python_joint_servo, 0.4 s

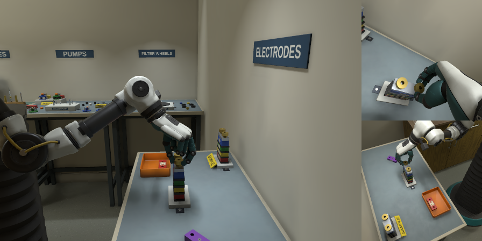R joints 22 21 96 -2 -88 38, 518 -415 140, 1 1 -100, 76 -65 0, 18, tips 15 30 124, 24 63 125, 6 63 125, -10 41 58, -21 40 52. Torso joints 441. Base. Camera 196 -998 432, 48 84 -26, 87 -49 0
arm.servo_j([0.387, 0.370, 1.673, -0.029, -1.542, 0.657])
arm.gripper.move(0.018)
arm.move_thumb(0.015, 0.030, 0.124)
arm.move_index(0.024, 0.063, 0.125)
arm.move_middle(0.006, 0.063, 0.125)
arm.move_ring(-0.010, 0.041, 0.058)
arm.move_little(-0.021, 0.040, 0.052)
torso.move(0.441)
base.move(0.000, 0.000, 0.000)

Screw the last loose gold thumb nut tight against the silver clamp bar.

arm.servo_j([0.630, 0.184, 1.276, -0.508, -1.825, 1.353])
arm.gripper.move(0.003)
arm.move_thumb(0.016, 0.046, 0.120)
arm.move_index(0.023, 0.056, 0.123)
arm.move_middle(0.006, 0.056, 0.123)
arm.move_ring(-0.011, 0.042, 0.057)
